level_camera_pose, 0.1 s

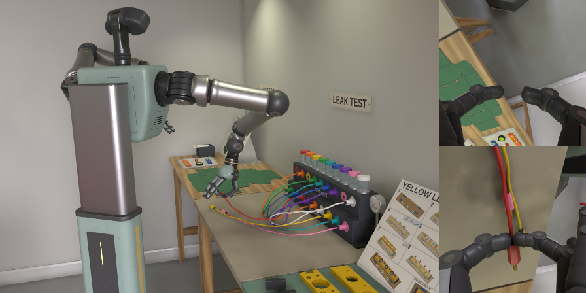R -5 565 1684, -25 96 -12, -88 -28 -39, 1, tips 0 -11 128, 23 86 142, 0 8 130, -23 81 144. L -343 310 1936, 0 100 0, -97 0 26, 20, tips 0 20 129, 23 -103 129, 0 -18 131, -23 -102 129. Base. Camera 628, -1 20 98, 100 4 0
R499641671475596488412472461001t500500500i500500500m500500500r500500500 L414577734500600500403500526020t500500500i500500500m500500500r500500500 B500500500

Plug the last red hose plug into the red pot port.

R500638671475596489411473464000t500505497i500501500m500491494 Lm500499500
